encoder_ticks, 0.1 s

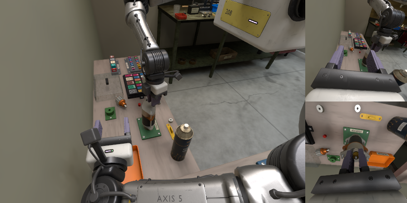R joints 80 8 -111 99 75 -70 -103, 407 45 178, 0 0 -100, -31 95 0, 16. L joints 56 41 -76 60 -14 78 -110, 571 210 268, -12 -99 0, -99 12 0, 62. Torso joints 522. Base. Camera 542 468 591, -21 -69 -69, -96 27 3
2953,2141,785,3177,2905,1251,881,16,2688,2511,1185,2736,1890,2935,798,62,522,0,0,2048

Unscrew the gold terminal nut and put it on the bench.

2976,2132,756,3177,2923,1280,582,0,2687,2510,1185,2733,1890,2936,796,62,524,0,0,2048
